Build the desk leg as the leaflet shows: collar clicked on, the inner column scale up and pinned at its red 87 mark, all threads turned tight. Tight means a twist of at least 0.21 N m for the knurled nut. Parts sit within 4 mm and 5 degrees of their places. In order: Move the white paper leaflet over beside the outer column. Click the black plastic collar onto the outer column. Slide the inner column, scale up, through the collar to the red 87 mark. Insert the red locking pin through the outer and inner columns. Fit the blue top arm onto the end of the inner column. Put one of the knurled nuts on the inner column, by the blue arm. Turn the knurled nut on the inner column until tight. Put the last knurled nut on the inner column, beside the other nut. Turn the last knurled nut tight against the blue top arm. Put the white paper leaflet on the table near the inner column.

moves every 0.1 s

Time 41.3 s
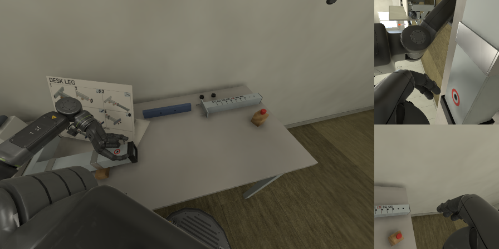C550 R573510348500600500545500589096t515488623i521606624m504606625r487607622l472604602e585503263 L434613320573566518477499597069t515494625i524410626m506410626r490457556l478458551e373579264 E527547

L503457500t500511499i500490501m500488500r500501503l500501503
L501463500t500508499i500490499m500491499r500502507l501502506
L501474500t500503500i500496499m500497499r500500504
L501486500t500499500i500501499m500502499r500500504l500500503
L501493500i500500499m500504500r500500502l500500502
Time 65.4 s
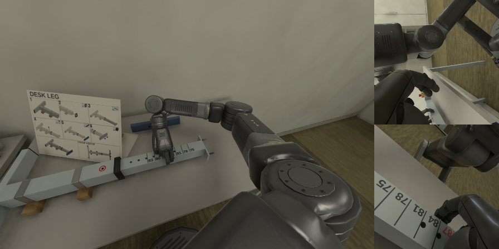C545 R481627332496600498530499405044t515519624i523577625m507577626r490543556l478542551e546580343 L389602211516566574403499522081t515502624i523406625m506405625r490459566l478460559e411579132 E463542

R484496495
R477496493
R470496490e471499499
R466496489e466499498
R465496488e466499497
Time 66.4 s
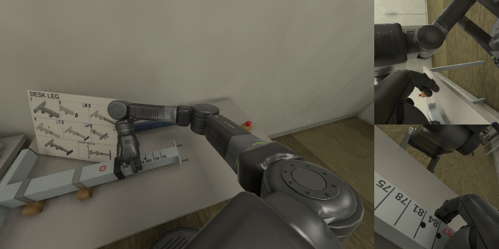C545 R450627322497600498530499405044t515519624i523577625m507577626r490543556l478542551e517580339 L390602211516566574403499522081t515502624i523406625m506405625r490459566l478460559e411579132 E463542

R476496491
R483496494
R489496496
R495495498
hold
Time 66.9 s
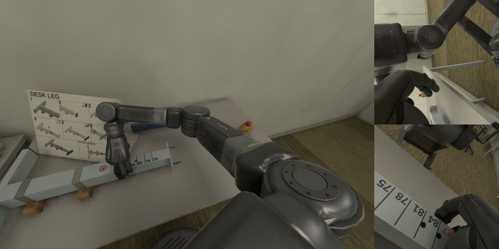C545 R443627320496600498530499405044t515519624i523577625m507577626r490543556l478542551e509579336 L390602211516566574403499522081t515502624i523406625m506405625r490459566l478460559e411579132 E463542

R501496500
R501496500
hold
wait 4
R502495499
hold
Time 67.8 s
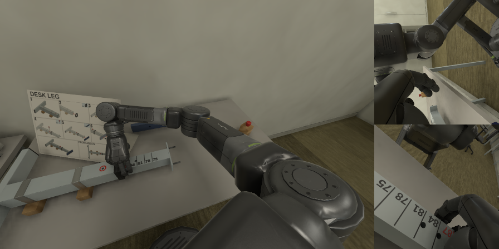C545 R442627320496600498530499405044t515519624i523577625m507577626r490543556l478542551e509579336 L390602211516566574403499522081t515502624i523406625m506405625r490459566l478460559e411579132 E463542

hold
hold
R501499500t502522495i499488498m499488497
Rt500500499i500499500m500499500
Rt500499500i500501500m500501500
Rt500499500i500502500m500502500
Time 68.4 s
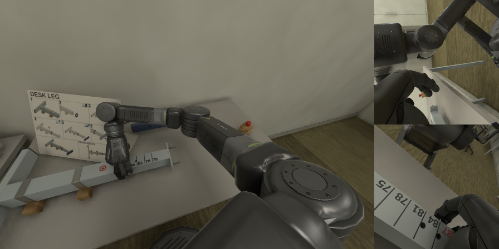C544 R442627320496600498530499405048t516516624i524578625m506578626r490543556l478542551e508580336 L390602211516566574403499522081t515502624i523406625m506405625r490459566l478460559e411579132 E463542

Rt500499500i500502500m500502500
Rt500499500i500503500m500503500
Rt500491500i500508500m500507500r500500503l500500502
Rt500491500i500509500m500508499r500499504l500499503
Rt500494500i500505500m500504499r500498507l501498506
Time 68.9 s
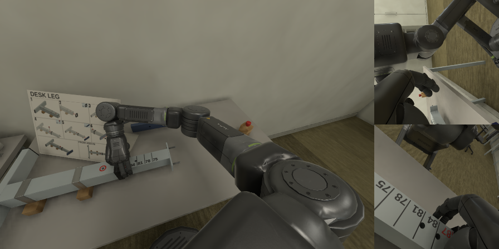C544 R442626320496600498530499405063t515509624i524586625m506586626r490542558l478541553e508579336 L390602212516566574403499522081t515502624i523406625m506405625r490459566l478460559e411579132 E463542

Ri500499500
R501494500m500499500r500500503l500500503
R501483500t500501500r500500502l500500502
R501473501500501500500r500500502l500500502
R503468502500503500500
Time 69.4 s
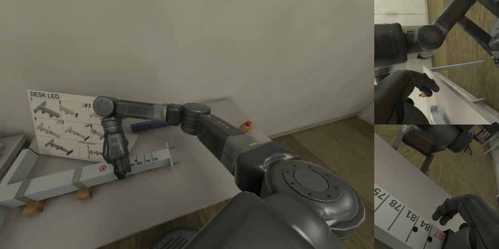C544 R443619320496600498529499404064t515508624i524586625m506586625r490541565l478540559e509577337 L390602212516566574403499522081t515502624i523406625m506405625r490459566l478460559e411579132 E463542

R509468508500508499500r500499501e511485509
R519470517501514498500r500499501e523485514
R529474525502518497500e535487516
R537478530502519496500e541490515
R542480533502519495500e544490513
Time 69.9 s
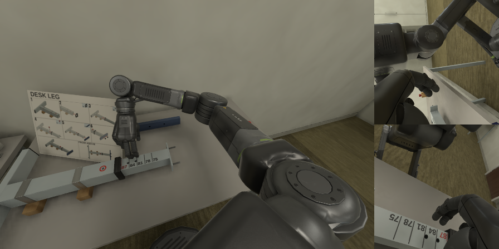C544 R455607330501600501504501400063t515508624i524586625m506586625r490540566l478540559e521571343 L390602212516566574403499522081t515502624i523406625m506405625r490459566l478460559e411579132 E463542

R544482534503519495500e545490511
R544483533504519495500e545489508
R544484533504519495500e545489505
R545485532504519495500e544489502
R546486531504519495500e543490500
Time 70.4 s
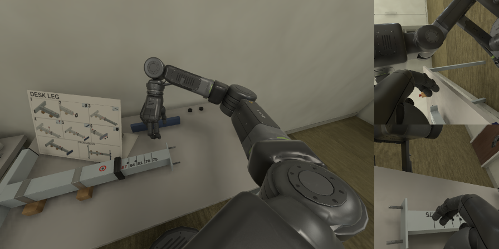C544 R477599346510599506472509404063t515508624i524586625m506586625r490540566l478540559e544566347 L389602211516566574403499522081t515502624i523406625m506405625r490459566l478460559e411579132 E463542

R546486529505519495500e544489497
R547486527505519496500
R545486524505519496500
R545486522505519496500
R544486519506519496500
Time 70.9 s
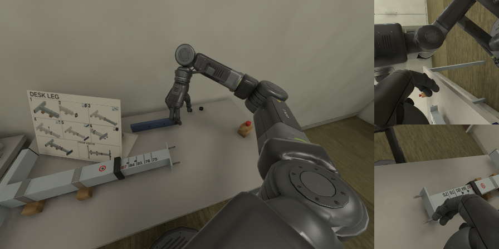C545 R500592358520598510443519420063t515508624i524586625m506586625r490540566l478540559e565561344 L389602211516566574403499522081t515502624i523406625m506405625r490459566l478460559e410579132 E463542

R544486517506519497500
R543486513506519497500
R543486510506519498500
R543486507506519499500
R543487505506519499500
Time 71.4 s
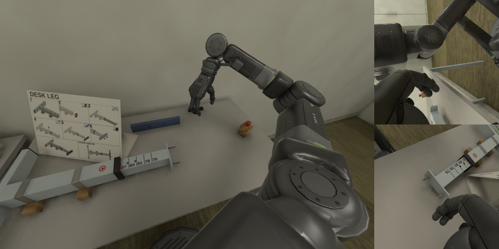C545 R522585364526596512421529446063t515508624i524586625m506586625r490540566l478540559e584557335 L389602211516566574403499522081t515502624i523406625m506405625r490459566l478460559e410579132 E463542

R544488503505519500500
R544488501505519501500
R546489500505519502500
R546491499505519503500
R548494500505518505500
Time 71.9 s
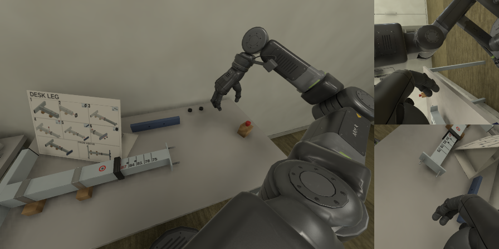C544 R545580363527596512407529477063t515508624i524586625m506586625r490540566l478540559e603553319 L389602211516566574403499522081t515502624i523406625m506405625r490459566l478460559e410579132 E463542

R548498501504518506500e533493456
R550504504502518508500
R550511509501517510500
R550519515499516510500
R547526521498516511500
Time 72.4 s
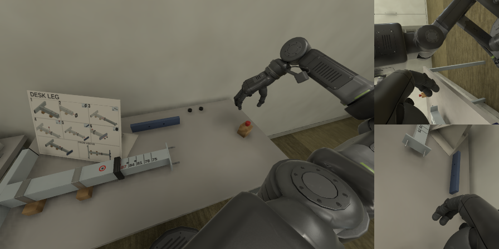C544 R569585367515599507401515507063t515508624i524586625m506586625r490540566l478540559e616550299 L389602212516566574403499522081t515502624i523406625m506405625r490459566l478460559e410579133 E463542

R542532525498515510500
R538537527498514510500
R531541526497514508500
R523543523497514506500
R514539517498512504500
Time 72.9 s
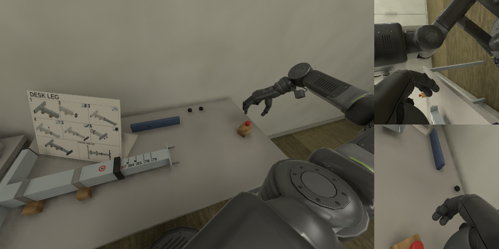C544 R585605379501600500405501531063t515508624i524586625m506586625r490540566l478540559e616550298 L389602212516566574403499522081t515502624i523406625m506405625r490459566l478460559e410579132 E463542

R507530510499509502500
R501518504500505500500
R498508501
R498502500500501500500
hold
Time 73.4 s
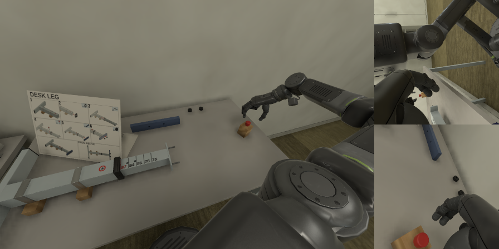C544 R586611380500600500407500537063t515508624i524586625m506586625r490540566l478540559e615551300 L389602212516566574403499522081t515502624i523406625m506405625r490459566l478460559e410579132 E463542

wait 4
R497499501
hold
R497500501
hold
hold
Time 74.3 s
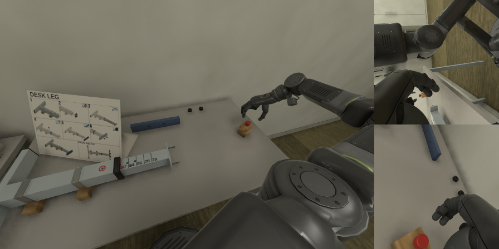C544 R586612380500600500407500537063t515508624i524586625m506586625r490540566l478540559e615551300 L389602212516566574403499522081t515502624i523406625m506405625r490459566l478460559e410579132 E463542

hold
R498506501t500505500i500496500m500496500
R498514501t500510500i500491500m500491500
R497520501t500504500i500498500m500498500
R497521501t501517498i499492499m500492498r500501498l500500499
R498518501501500499500t500502500i500496500m500496500r500501500l500499500
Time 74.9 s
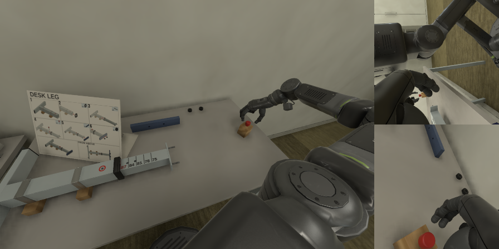C544 R585619381500600500407500537048t516517624i523579625m506580625r490540565l478540559e614552301 L389602212516566574403499522081t515502624i523406625m506405625r490459566l478460559e410579132 E463542

R498514500t499503500i500495500r500500501
R498508500t499500500
Rt501518496i499491498m500492498r500500498l501500499
Rt500500501i500499500m500498500r499500500l501500500
Rt500495501
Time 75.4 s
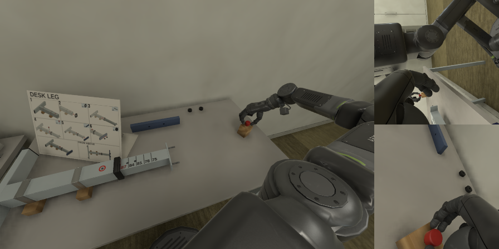C544 R585623381500600500407500537028t516529622i523570624m506572624r490540565l479539559e614552302 L389602212516566574403499522081t515502624i523406625m506405625r490459566l478460559e410579132 E463542

Rr500500501l500500501
hold
hold
Rt500505500i500495500m500495500
hold
Rt500505500i500495500m500495500
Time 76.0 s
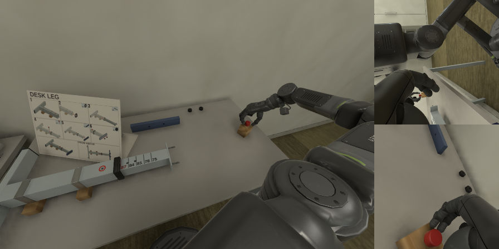C544 R585623381500600500407500537034t515522624i523571625m506571625r490540566l479539559e614552302 L389602212516566574403499522081t515502624i523406625m506405625r490459566l478460559e410579132 E463542

Rt500504500i500495500m500495500
Rt500504500i500495500m500495500
Ri500495500m500495500
Rt500504500i500495500m500495500
Rt500499500i500495500m500495500
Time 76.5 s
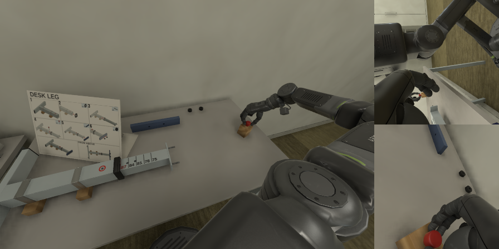C544 R585623381500600500407500537021t515527625i524563626m506563626r490540566l479539559e614552302 L389602212516566574403499522081t515502624i523406625m506405625r490459566l478460559e410579132 E463542

Rt500503499i500499499m500499499
Rt500510497i499497498m500498498r500500498l500501498
Rt501516496i499496498m500496498r500500497l501500497
Ri499494498r500500497l501500497
R499493500m499493498r500500497l501501497
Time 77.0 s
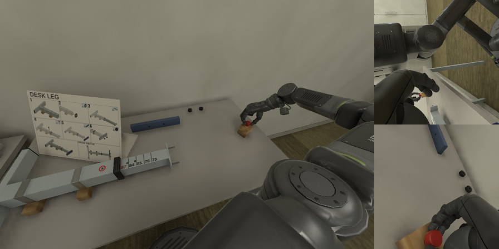C544 R585623381500600500407500537019t515530624i524563625m507563625r490540563l479539556e614552302 L389602212516566574403499522081t515502624i523406625m506405625r490459566l478460559e410579132 E463542

R499483500i499493498m499493497r500500497l501500498
R499473500r500500497l500500498
R499466501r500500497l500500498e503500494
R498462501e503502494
R496461500500499500500r500501497l500501498e502500496
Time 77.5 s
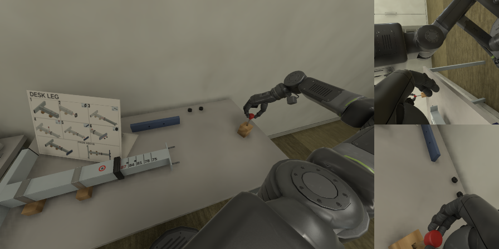C544 R585608381500600501407500537019t515529624i524562625m506563625r490540559l479540553e615552299 L389602212516566574403499522081t515502624i523406625m506405625r490459566l478460559e410579132 E463542

R485464497500495498500
R467471492500492495500
R451478487500489493500r499501499l500501499
R444485484500489492500
R442490484500489492500
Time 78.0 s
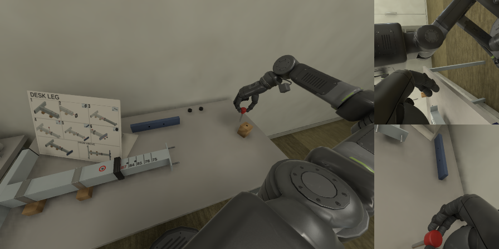C544 R568597376509600501403508524018t515529624i524562625m506563625r490542557l478541551e614551301 L389602212516566574403499522081t515502624i523406625m506405625r490459566l478460559e410579133 E463542

R441493483500490491500r500502499
R441495483500490491500
R441496482499490492500
R441497482499490493500
R441498481499490493500
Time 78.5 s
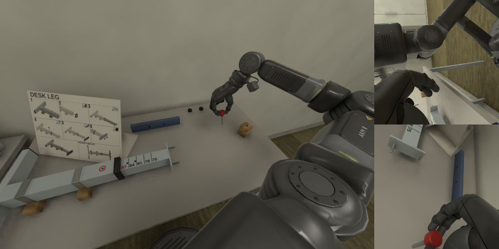C544 R537594366524597504403524506018t515529624i524562625m506563625r490543556l478541551e607552314 L389602212516566574403499522081t515502624i523406625m506405625r490459566l478460559e410579132 E463542

R441499480499490493500
R443500479499490493500
R443500479498490494500
R444500479498491494500e455504535
R444500477498492496500
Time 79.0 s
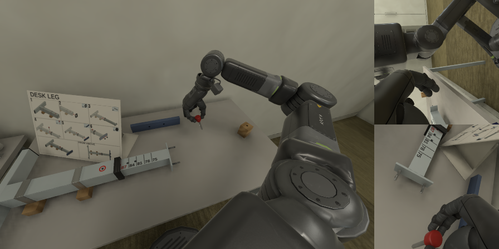C544 R510594356534594506407535489018t515529624i524562625m506563625r490543556l478541551e589556332 L389602211516566574403499522081t515502624i523406625m506405625r490459566l478460559e410579132 E463542

R444500477498492497500
R445501476497493499500
R445501476497493500500
R447501476498494502500e453501516
R448500476498495503500e454500513
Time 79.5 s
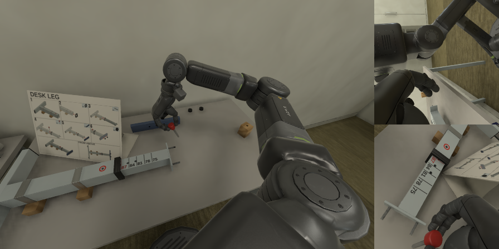C544 R483595344534594507409535477018t515529624i524562625m506563625r490543556l478541551e565558344 L389602211516566574403499522081t515502624i523406625m506405625r490459566l478460559e411579132 E463542

R447499475497497505500e455501510
R448499474497497506500
R448497474497498508500
R449497474497498509500
R449497475497499509500
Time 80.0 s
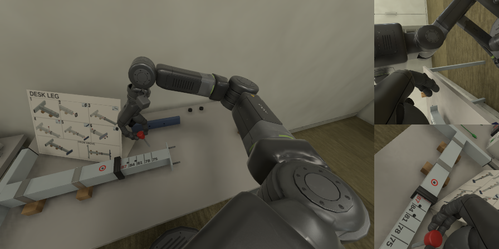C545 R456593330523597504407523471018t515529624i524562625m506563625r490543556l478541551e543559347 L389601211516566574403499522081t515502624i523406625m506405625r490459566l478460559e411579132 E463542

R450497475498499510500
R449497475498499511500e463503496
R450498475498500511500e463504494
R451501476498500511500e465505493
R454507477499499510500
